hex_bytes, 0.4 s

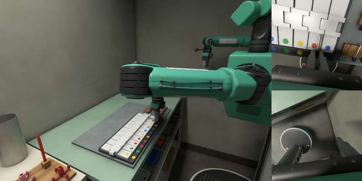R 591 198 1212, 0 100 0, 61 0 79, 110. L 112 423 755, 0 100 0, 47 0 89, 9. Base. Camera 465, -1 30 95, 100 4 0

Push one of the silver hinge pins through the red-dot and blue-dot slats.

8008008008008008000009538097FB800800800FF9800800800
